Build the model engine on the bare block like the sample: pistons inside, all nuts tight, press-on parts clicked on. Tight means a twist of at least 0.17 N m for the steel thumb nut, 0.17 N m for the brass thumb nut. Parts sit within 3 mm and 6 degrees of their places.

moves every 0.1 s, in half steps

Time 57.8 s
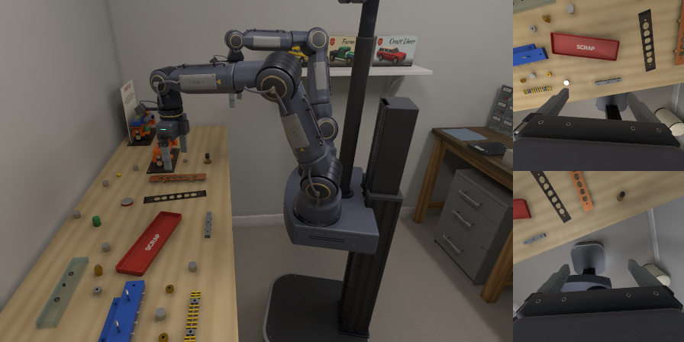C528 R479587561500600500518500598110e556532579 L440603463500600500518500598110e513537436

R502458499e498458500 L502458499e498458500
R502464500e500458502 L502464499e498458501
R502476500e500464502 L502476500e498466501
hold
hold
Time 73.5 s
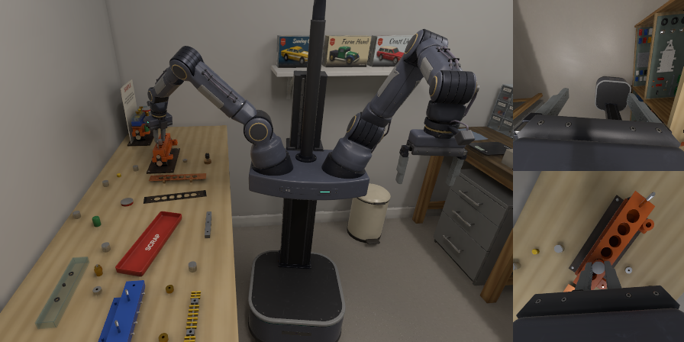C528 R386644593485598515570500571022e439546534 L603597418500600500400500507110e623528494

R501518502
R502518500
R502514500
hold
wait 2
R502506500498500500510
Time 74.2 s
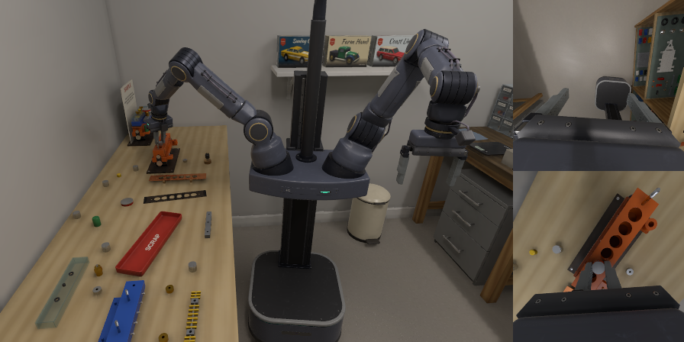C528 R386646593484598515570500571022e438547535 L604597418500600500400500507110e623528494

R502506500498500500507
hold
hold
hold
hold
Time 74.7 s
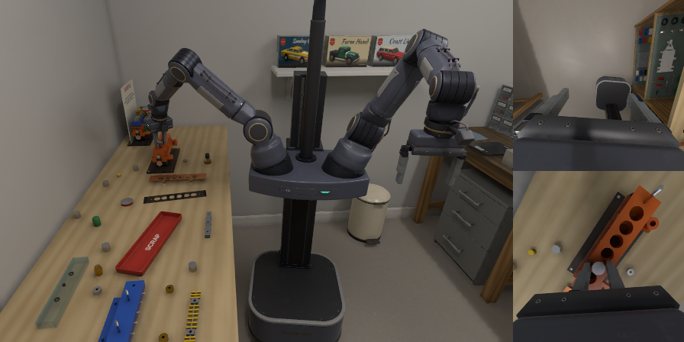C528 R386647593485598515570500571029e438548535 L603597418500600500400500507110e623528494

R501492502502500500500
R499484506503500503500
R497478505505500505500
R499476506505500505500
R499482504
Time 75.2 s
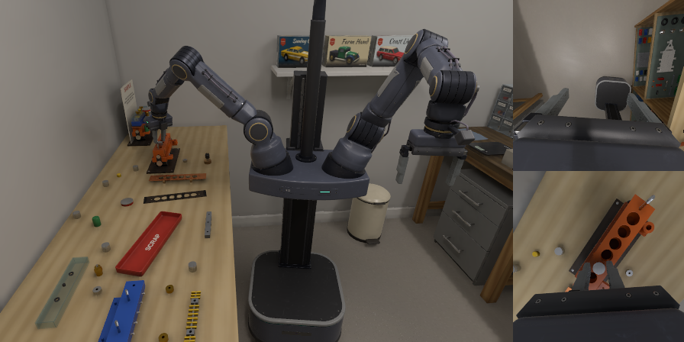C528 R385644594482597518570500571029e440546534 L604597418500600500400500507110e623528494

R499490504501500502500
hold
hold
R502500500500500500492
hold
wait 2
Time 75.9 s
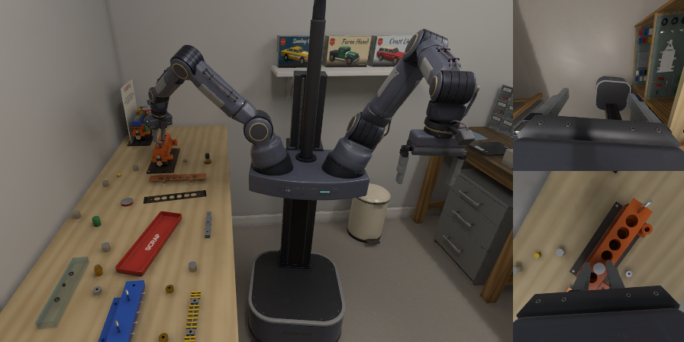C528 R385643594481596518570500571025e440545534 L604597418500600500400500507110e623528494

R504498501500500500492
R504498501500500500492
R501498502500500500493
R501498502500500500495
R501500502500500500496
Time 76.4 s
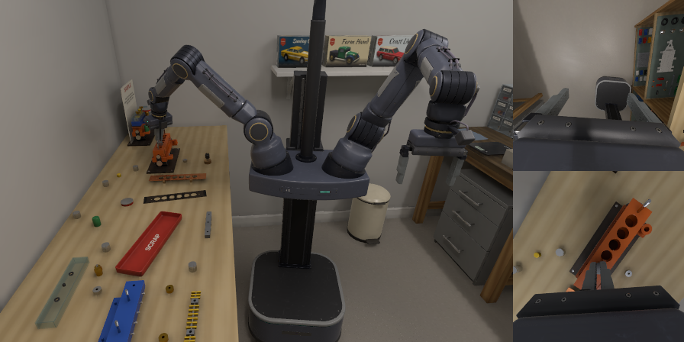C528 R385643594482597519570500571007e440545534 L604597418500600500400500507110e623528494

R502498500500500500497
hold
hold
R501506502
R501516502
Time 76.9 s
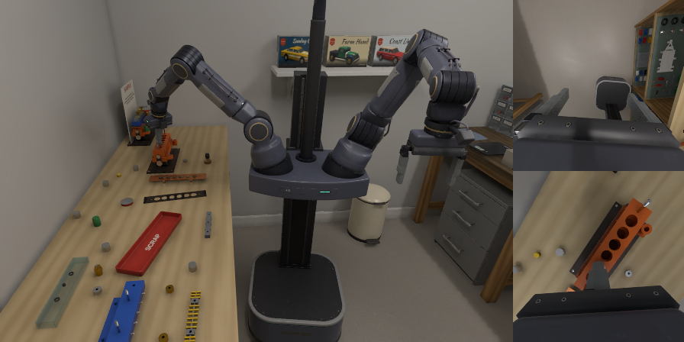C528 R385643594482597519570500571000e440545534 L604597418500600500400500507110e623528494

R501522502
R502526500
R501534502
R501536502
R501530502
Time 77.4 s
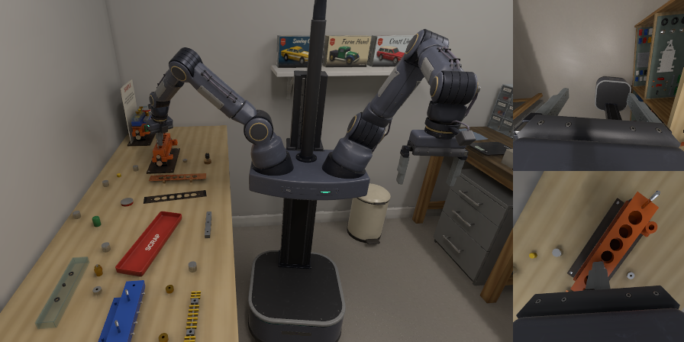C528 R385648594481596519570500571000e438547534 L604597418500600500400500507110e623528494

hold
hold
hold
R502510500
R502498500
R502490500
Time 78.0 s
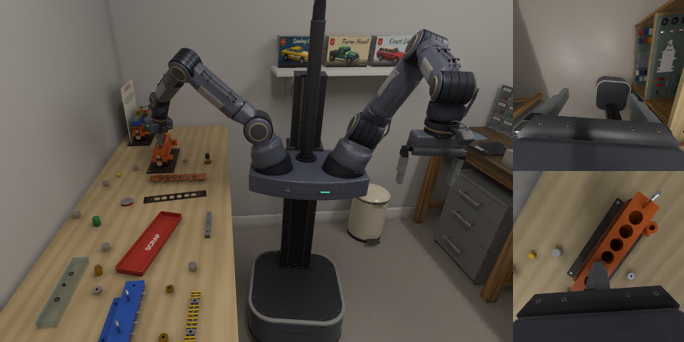C528 R385648594482597519570500571000e438547534 L603597418500600500400500507110e623528494

R502478500500500500538
R505458495
R510442484498502500500
R518432459
R528432437499502498500
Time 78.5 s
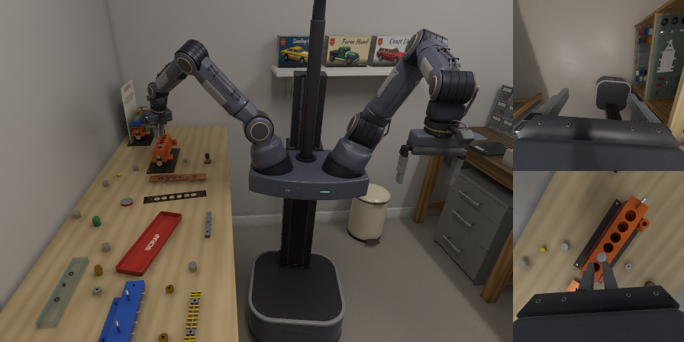C528 R387635588482597518571500571022e445540531 L603597418500600500400500507110e623528494

R538460415497502497500
R541494403497502497500
R542512397497502497500
R543516395495504497500
R545518394495504497500
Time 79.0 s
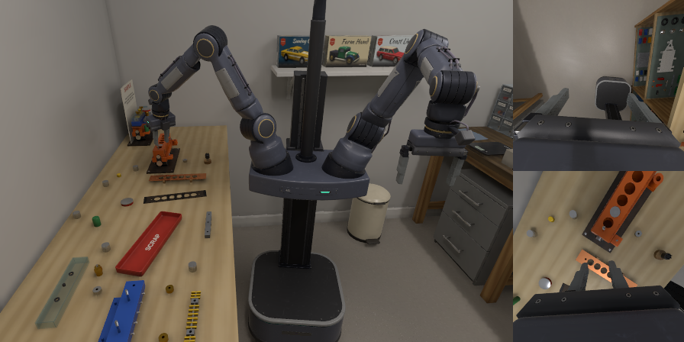C528 R398634562485598515573500569038e462529528 L604597418500600500400500507110e623528494

R544518396497502497500
R543518395497502497500
R542516397495504497500
R543516393495504497500
R544516396495504497500
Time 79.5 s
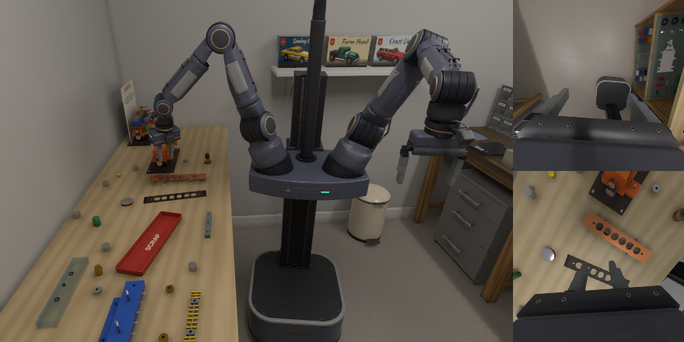C528 R410639534488598513574501567038e470525532 L604597418500600500400500507110e623528494

R544518396
R542518397497504497500
R542516397495504495500
R542516397
R544518396495502497500
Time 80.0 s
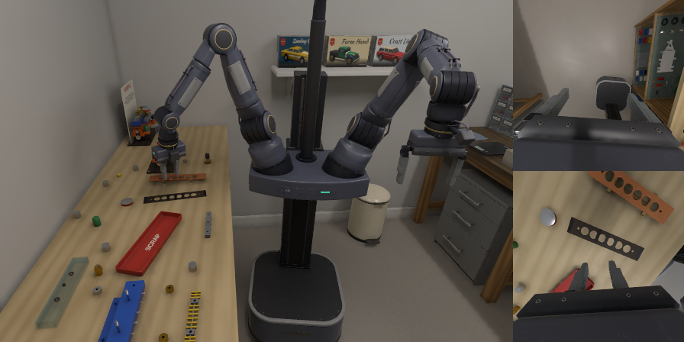C528 R421644506491599510576500565038e469525527 L604597418500600500400500507110e623528494

R544518396495504497500
R543516395495504497500
R543516395495502497500
R543518393495502497500
R543518395497502497500
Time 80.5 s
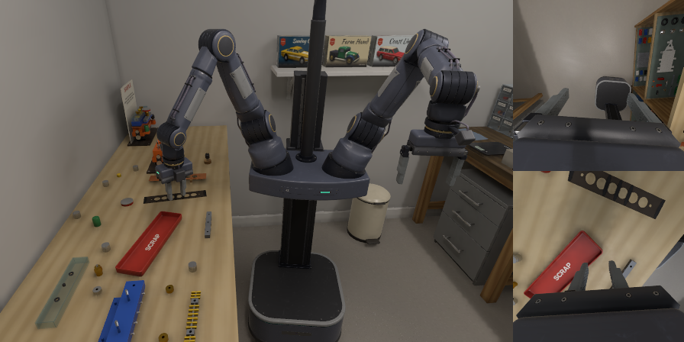C528 R432649478494600507578500563038e469528511 L604597418500600500400500507110e623528494

R543516395497504497500
R543516395495504497500
R543516393495502497500e505526437
R543518395495502497500
R542518397495502497500
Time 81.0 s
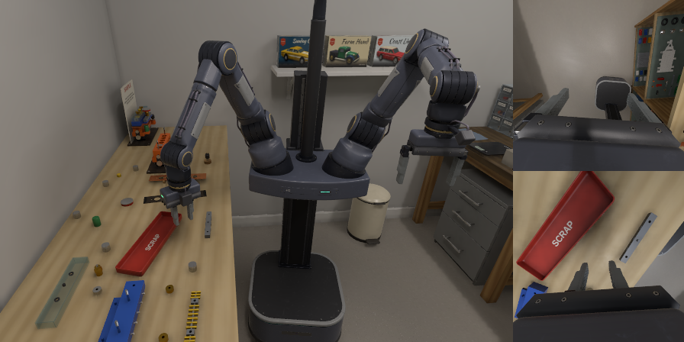C528 R443654450497600504579500561038e471535494 L604597418500600500400500507110e623528494

R542516397495502497500
R542516397495504497500
R542516399
R535512418496502499500
R525508442
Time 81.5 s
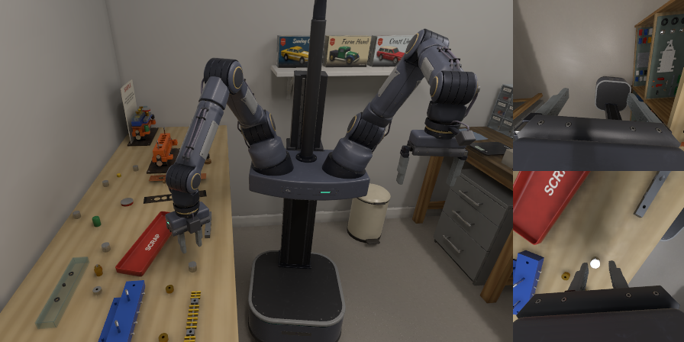C528 R454658425499600501581500559038e477545478 L604597418500600500400500507110e623528494

R511504472
R504500493498500500500
hold
hold
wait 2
R498498501
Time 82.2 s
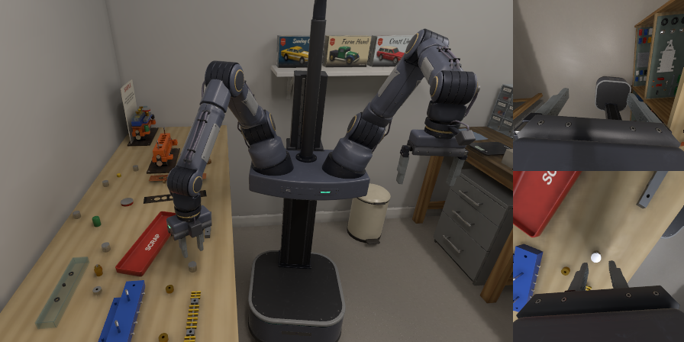C528 R455658422500600500581500559038e477547476 L604597418500600500400500507110e623528494

hold
R498500501
hold
hold
hold
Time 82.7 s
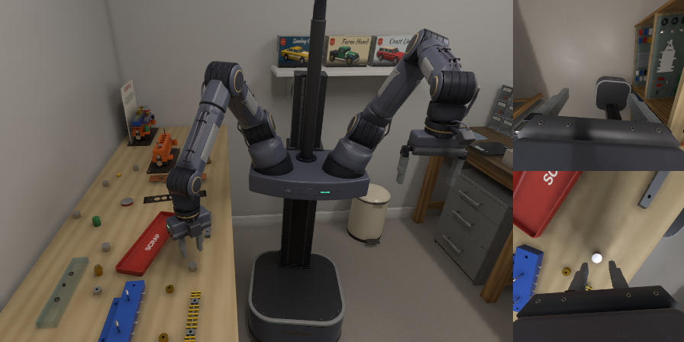C528 R454658422500600500581500559038e477547476 L604597418500600500400500507110e623528494

R500516500
R498534500
R496544499
R496542499
R498540500
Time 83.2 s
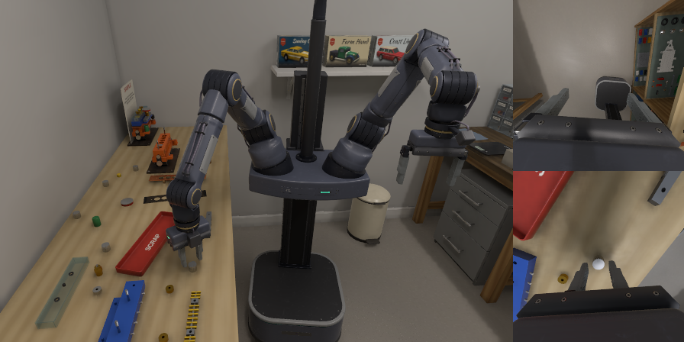C528 R453668422500600500581500559038e476552472 L604597418500600500400500507110e623528494

R501532502
R501518502
hold
hold
R501498502500500500492
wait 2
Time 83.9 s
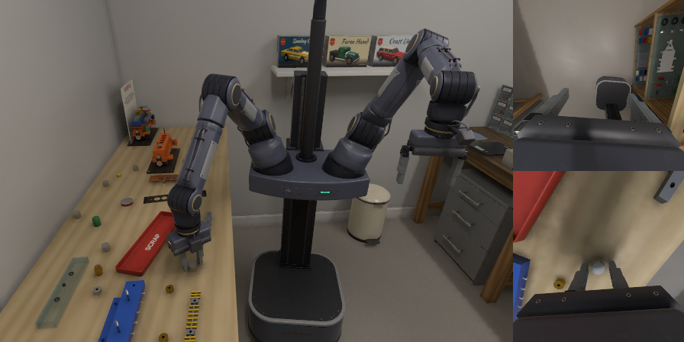C528 R454671422500600500581500559038e476554470 L604597418500600500400500507110e623528494

hold
hold
R500500502500500500492
hold
R500500502500500500492
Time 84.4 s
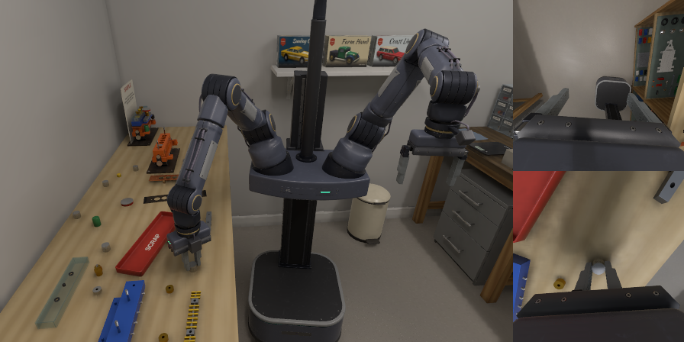C528 R454671422500600500581500559023e476554470 L604597418500600500400500507110e623528494

hold
R500500502500500500492
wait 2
R496482516
R487468534
R476464564
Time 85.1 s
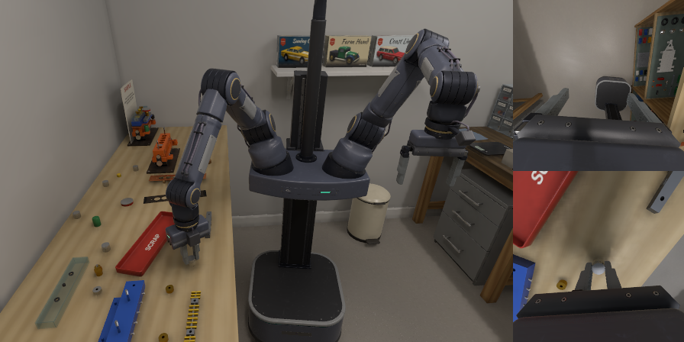C528 R452667426500600500581500559022e475551473 L604597418500600500400500507110e623528494

R466472588
R461474598
R461474599e469460566
R463476598
R462476602
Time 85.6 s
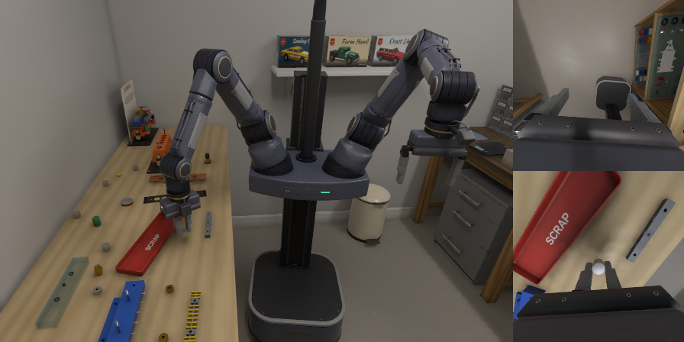C528 R442661449500600500581500559022e468540489 L604597418500600500400500507110e623528494

R462476602500500500500
R463476600
R461476599
R461476599
R463476600
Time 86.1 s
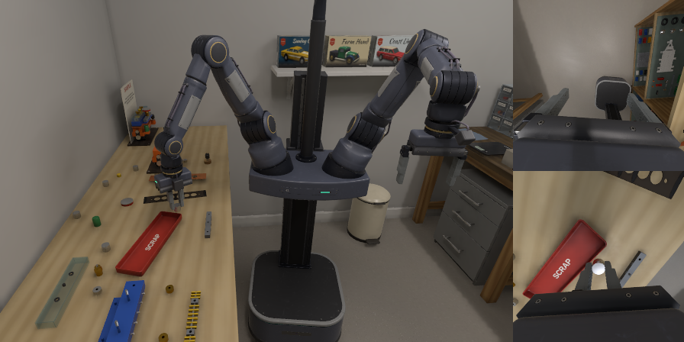C528 R432655475500600500581500559022e464532507 L604597418500600500400500507110e623528494

R463476600
R461476599
R460476601
R463476600
R463476598
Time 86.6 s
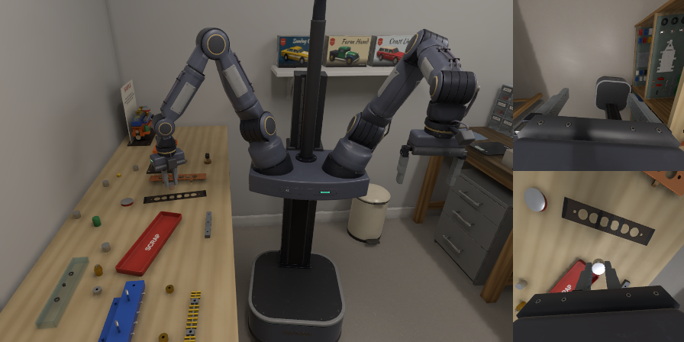C528 R420649504500600500581500559022e464528522 L604597418500600500400500507110e623528494

R462476602
R460476601
R461476598
R461476599
R463478600
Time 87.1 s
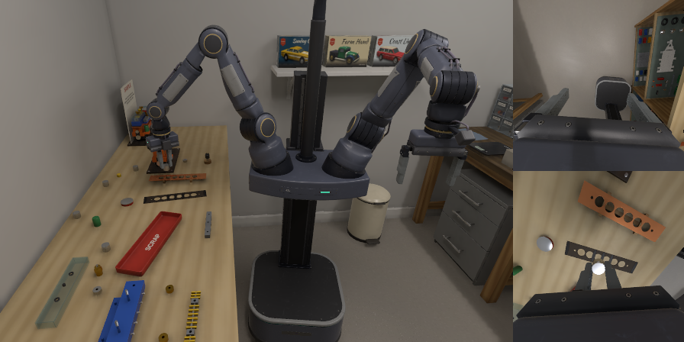C528 R410642529500600500581500559022e464527528 L604597418500600500400500507110e623528494

R462476602
R462476602
R463476600
R463478600
R463476600
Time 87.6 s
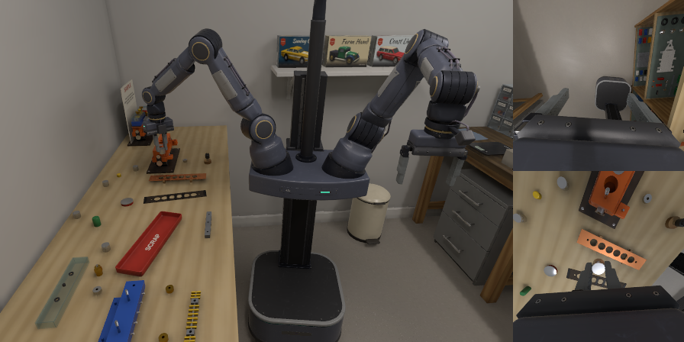C528 R399637556500600500581500559022e458531529 L604597418500600500400500507110e623528494

R463476600
R463476600
R463480600
R464484596
R470490579
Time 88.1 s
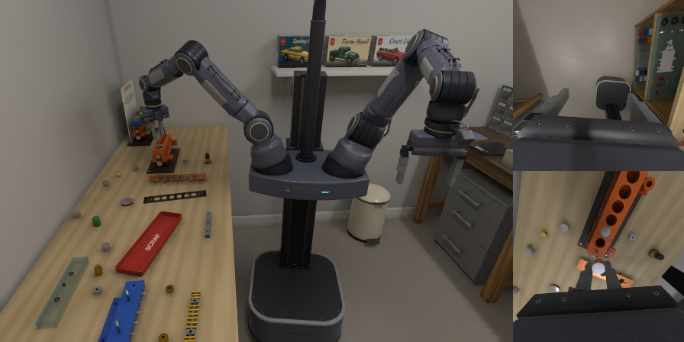C528 R390632579500600500581500559022e444541533 L604597418500600500400500507110e623528494

R480496555
R491498529
R499498512
hold
hold
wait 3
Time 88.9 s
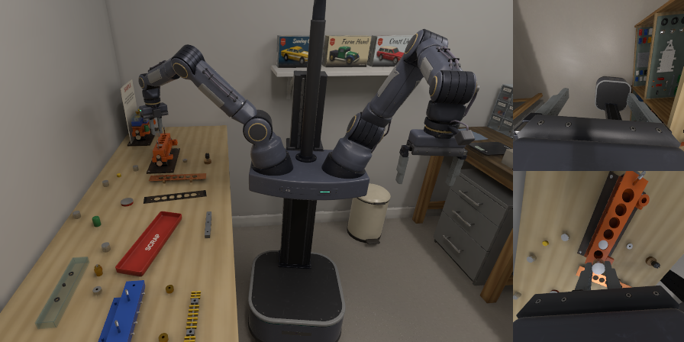C528 R387631586500600500581500559022e440545536 L603597418500600500400500507110e623528494

R504498499
hold
hold
hold
R501520502
R500542502
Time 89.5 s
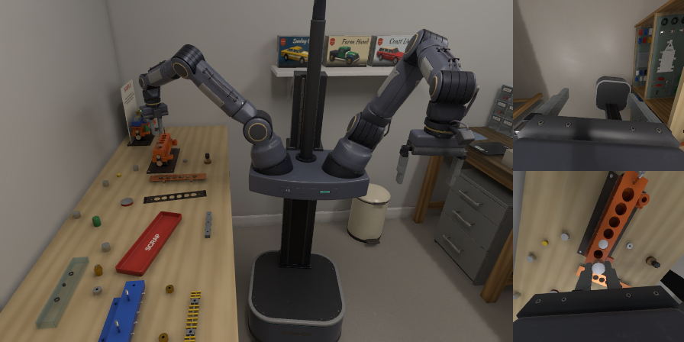C528 R387633586500600500581500559022e440545536 L604597418500600500400500507110e623528494

R500554502
R501550502
R504540501
R502532500
R501524502
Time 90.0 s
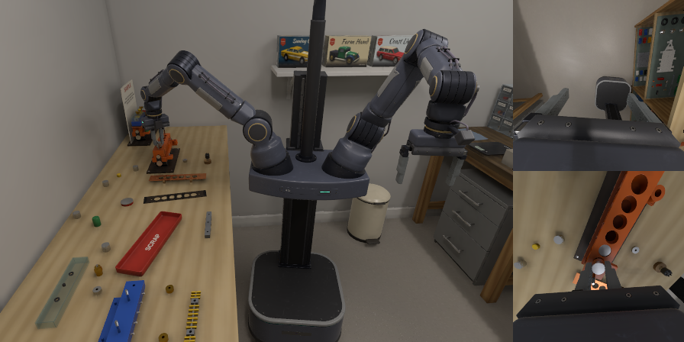C528 R387645586500600500581500559022e436550537 L604597418500600500400500507110e623528494

R504520501
R504514501
hold
hold
R502508500500500498510
R502508500500500498507
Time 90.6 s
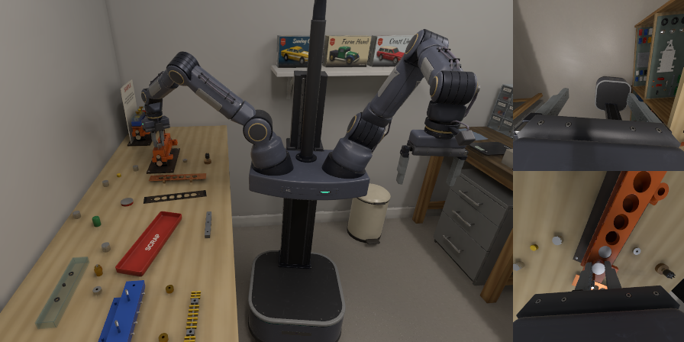C528 R387647586499600500581500559022e435551537 L604597418500600500400500507110e623528494

hold
hold
R501494502503500503500
R501488504508500508500
R499482504515500514500
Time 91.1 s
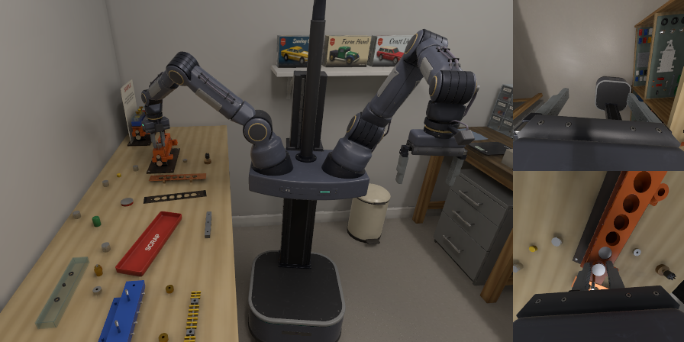C528 R387647586499600502581500559029e436550536 L603597418500600500400500507110e623528494

R499478506522500518500
R499478506524500518500
R499480506521500514500
R499488504512500509500
R501494502
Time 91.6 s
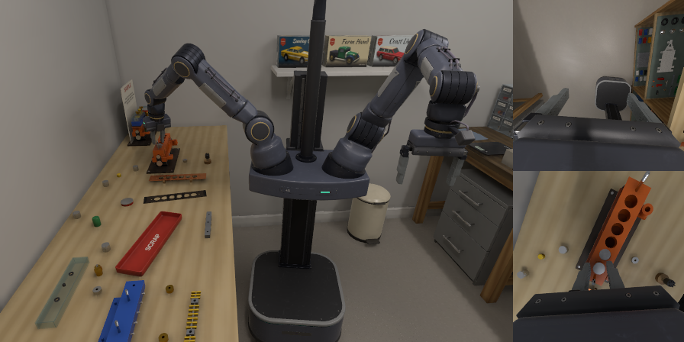C528 R386643587485597520581500559029e442543530 L604597418500600500400500507110e623528494

hold
hold
R501500502500500500492
hold
hold
R502498500
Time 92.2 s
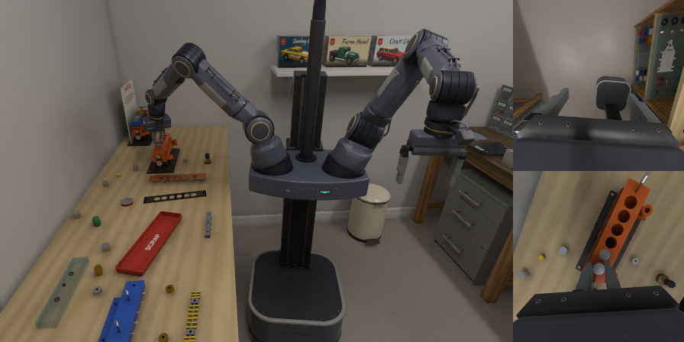C528 R386643587484597521581501559021e442543530 L604597418500600500400500507110e623528494

R502498500500500500492
hold
R501498502500500500495
hold
R503498503500500500497
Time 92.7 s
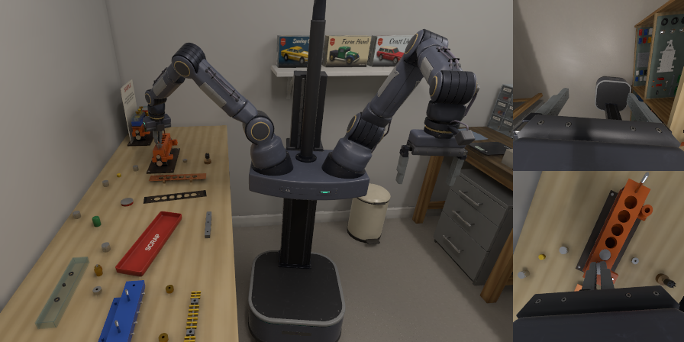C528 R386642587484597521581500559000e442543530 L604597418500600500400500507110e623528494

hold
hold
hold
R502506500
R502516500
R501524502
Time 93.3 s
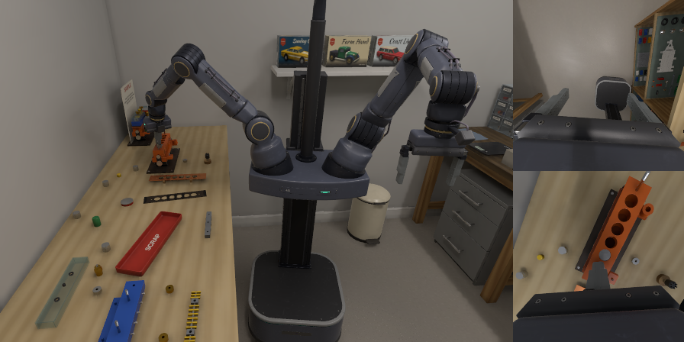C528 R386644587484597521581500559000e442543530 L604597418500600500400500507110e623528494

R501526502
R501536502
R500538502
R501534502
hold
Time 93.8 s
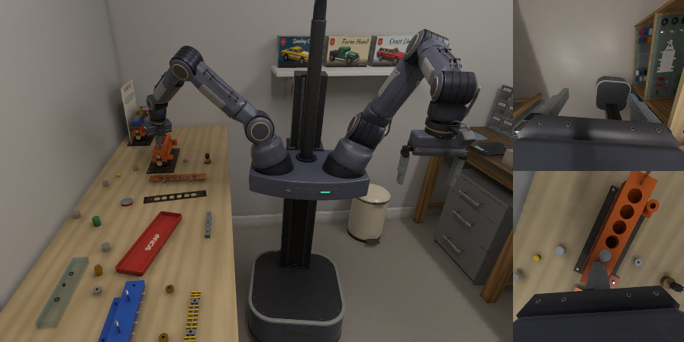C528 R386648587484596521581501559000e440545531 L604597418500600500400500507110e623528494

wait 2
R502510500
R502498500
R501490502
R501478502
R502460500
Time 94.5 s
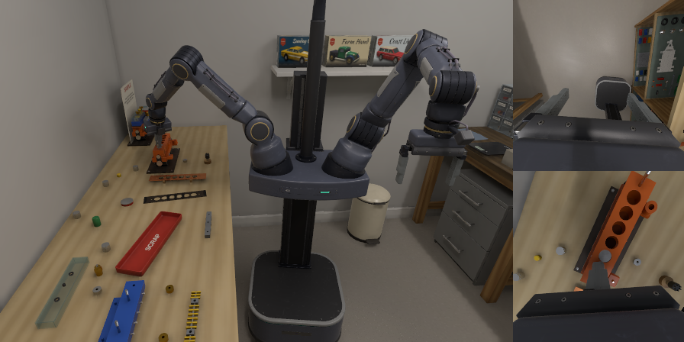C528 R386646588484597521581500559000e441545530 L603597418500600500400500507110e623529494

R502444499500500500538
R502430484
R500428465499500498500
R498456432497500497500
R498494409497500497500
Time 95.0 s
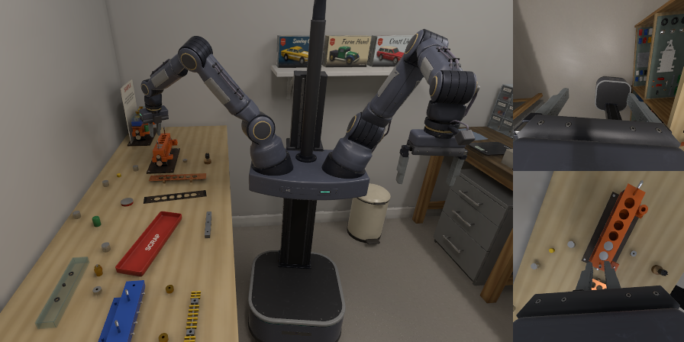C528 R386631579485597520581500559028e450537527 L604597418500600500400500507110e623528494

R497516396495500497500
R497520394495500497500
R497520394495500497500
R499520397495500497500
R499522395495500497500
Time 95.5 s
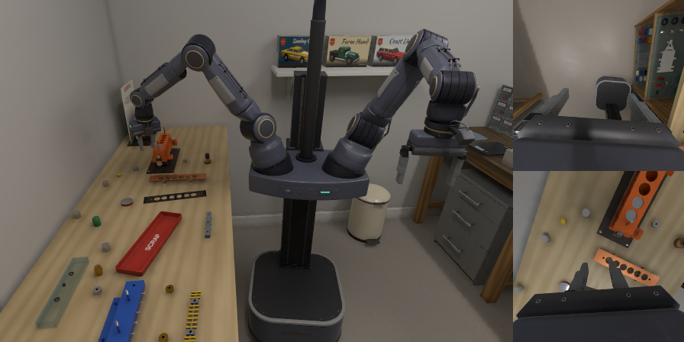C528 R385636551488598516581500559038e453535520 L604597418500600500400500507110e623528494

R497522394495500497500
R497520396495500497500
R497520396495500497500
R498520399495500497500
R497520394495500497500
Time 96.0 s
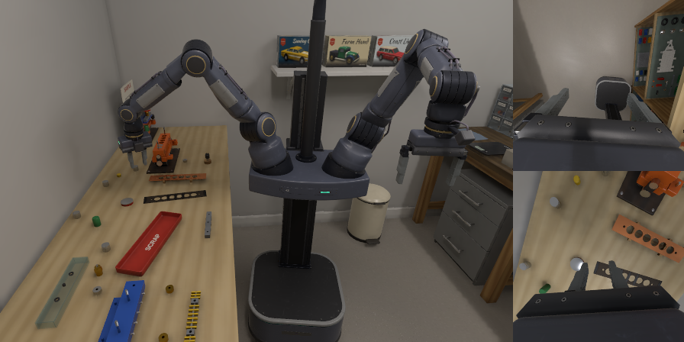C528 R384641526491599512581500559038e453539510 L604597418500600500400500507110e623528494

R497520396494500499500
R497520394494500499500
R497520394495500497500
R499518397495500497500
R497520394495500497500
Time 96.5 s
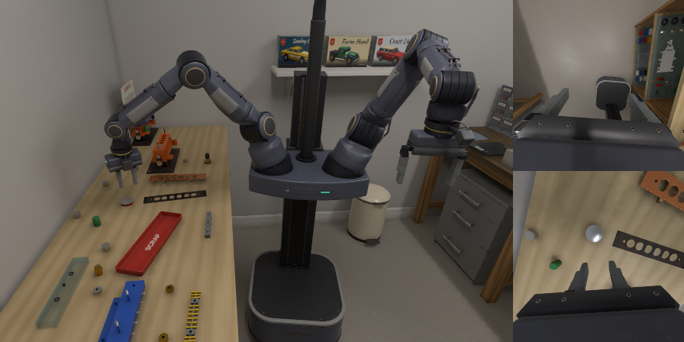C528 R383648495495600508581500559038e451545499 L604597418500600500400500507110e623528494

R497520396495500497500
R498520392
R499518397494500499500
R499520395494500499500
R497520394495500497500
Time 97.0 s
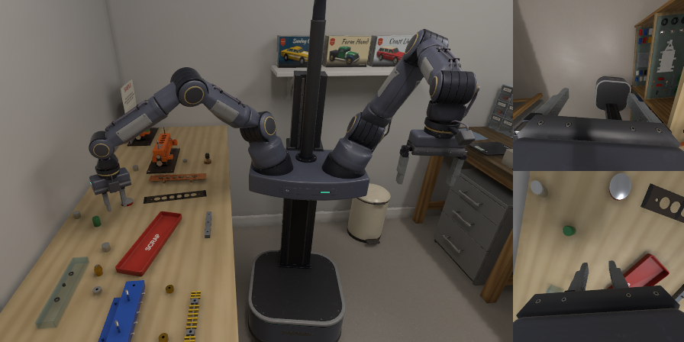C528 R383653467497600504581500559038e449557487 L604597418500600500400500507110e623528494

R497520396495498497500
R497518403495498497500
R498514423494500499500
R499510444
R499504471
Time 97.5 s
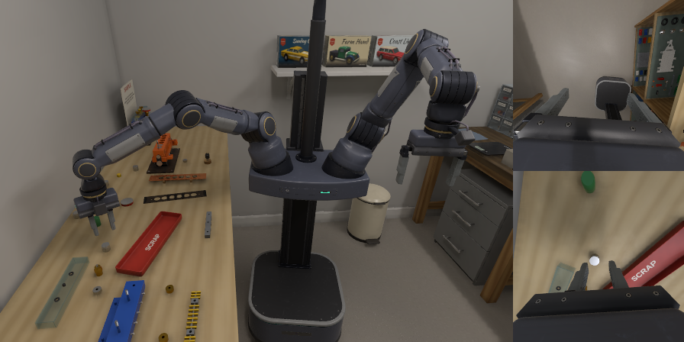C528 R382658444500600500581500559038e446571479 L604597418500600500400500507110e623528494

hold
hold
hold
hold
hold
R500514500
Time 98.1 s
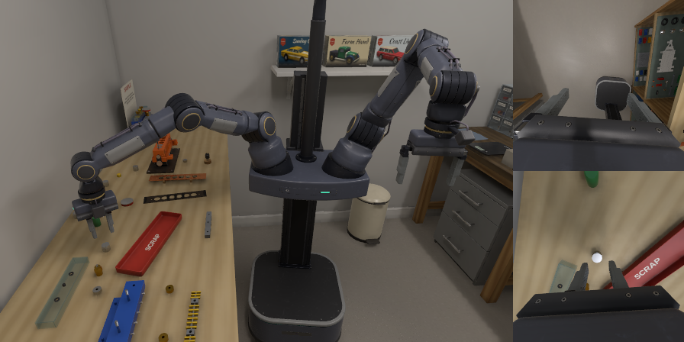C528 R382658442500600500581500559038e446572479 L604597418500600500400500507110e623528494

R498532500
R498544500
R498542500
R501540502
R501530502
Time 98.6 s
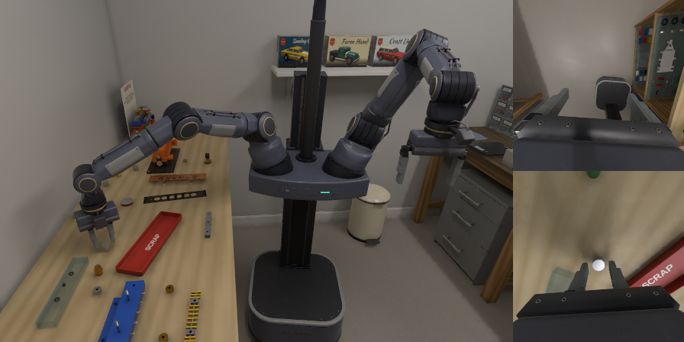C528 R381669442500600500581500559038e444579477 L604597418500600500400500507110e623528494

R502516500
R502504500
hold
R501496502500500500492
hold
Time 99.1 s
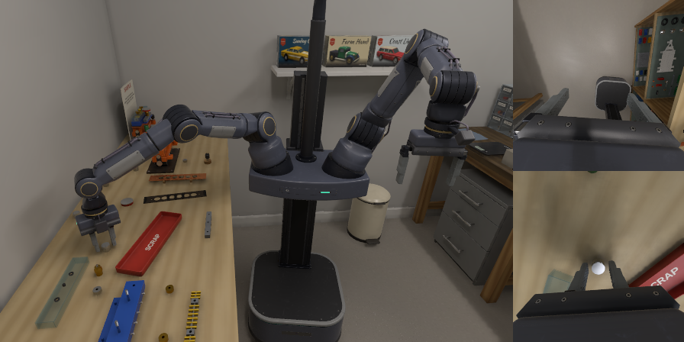C528 R381671442500600500581500559038e444580477 L604597418500600500400500507110e623528494

R501498502
hold
hold
R501498502500500500492
hold
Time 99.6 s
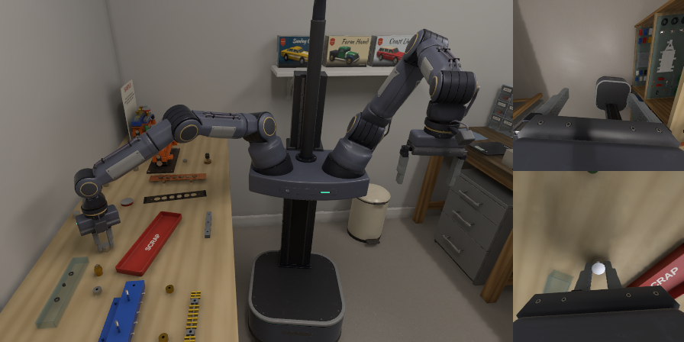C528 R381671442500600500581500559023e444580477 L604597418500600500400500507110e623528494

R501496502500500500492
hold
R502498500500500500492
R502498500
hold
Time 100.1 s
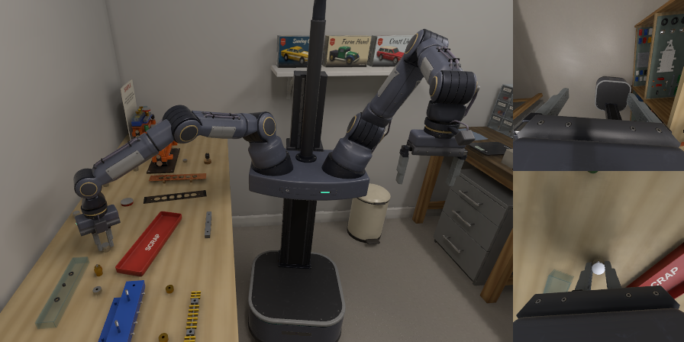C528 R381671442500600500581500559022e444580477 L604597418500600500400500507110e623528494

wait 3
R503496503
hold
hold
R501498502
hold
R501494504
R502480517
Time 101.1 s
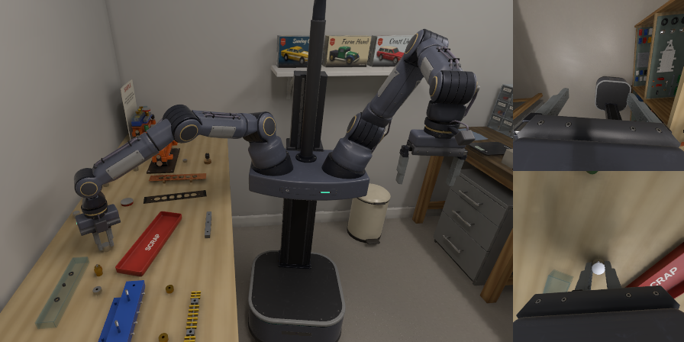C528 R381671442500600500581500559022e444580477 L604597418500600500400500507110e623528494

R503464538
R503460569
R504464592
R503468604
R504468610
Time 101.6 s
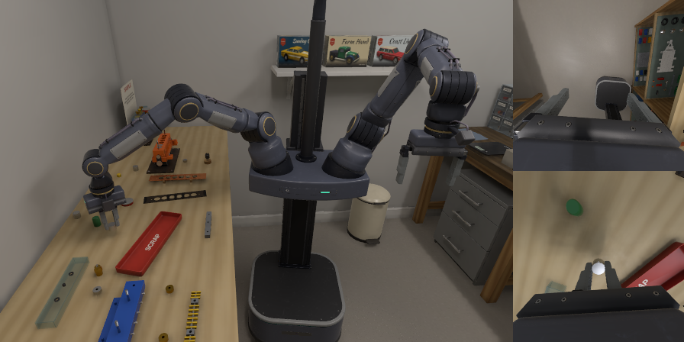C528 R381662461500600500581500559022e445564485 L604597418500600500400500507110e623528494

R504470608
R504470610
R504468610
R504468610
R504468610
